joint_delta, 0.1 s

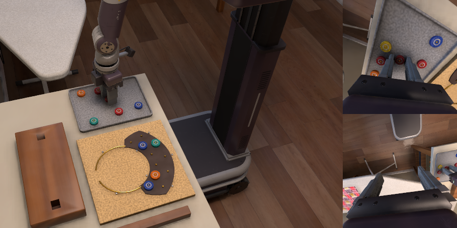R joints -9 26 23 128 0 3 10, 318 -146 234, 0 0 -100, 0 100 0, 94. L joints -6 67 36 63 0 14 21, 454 145 19, 1 0 -100, -25 97 0, 32. Torso joints 930. Base. Camera 639 991 924, -29 -60 -75, -93 36 7

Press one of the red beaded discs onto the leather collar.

L500501499499500501500500 B500500500
